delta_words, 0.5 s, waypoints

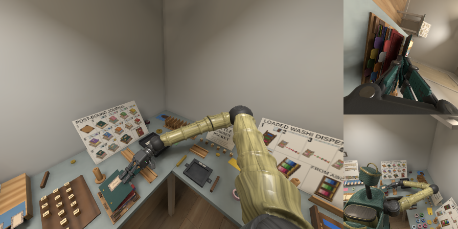R -230 551 331, -62 30 -72, -19 -95 -23, 2. Base. Head -29 30. Camera 636, 0 50 87, 100 0 0

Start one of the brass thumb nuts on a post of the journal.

R right 2 away 2 tipaway 0 open 27
